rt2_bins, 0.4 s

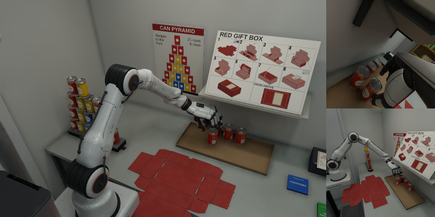R 712 -255 120, 8 -28 -96, 26 -92 29, 44, tips 22 21 177, 22 112 178, 9 62 105, -14 57 93, -30 55 85. Base. Camera -332 -517 1011, 72 38 -58, 42 -90 -6

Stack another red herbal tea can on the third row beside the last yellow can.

0 128 123 113 128 129 133 173 128 128 128 128 128 128 128 128 128 128 128 128 128 128 128 128 128 128
